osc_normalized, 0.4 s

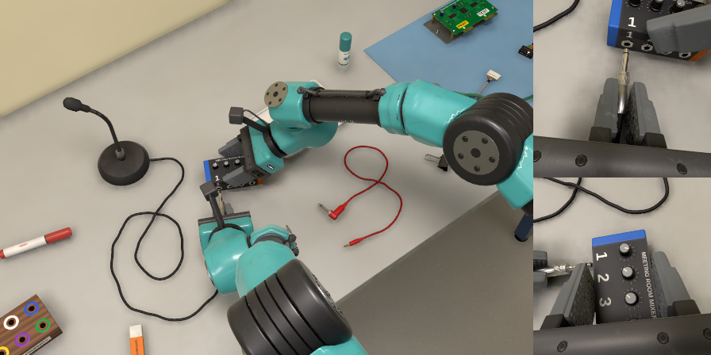R 855 -11 42, 43 70 -57, 85 -53 0, 55. L 787 65 25, 71 -43 -56, -52 -86 0, 12. Camera 221 415 1186, 42 -34 -84, -66 -75 -3

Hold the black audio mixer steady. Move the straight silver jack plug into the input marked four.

[-0.003, 0.001, 0.000, -0.001, -0.002, 0.004, 0.04, -0.166, -0.199, -0.003, 0.000, 0.000, 0.000, 1.00]
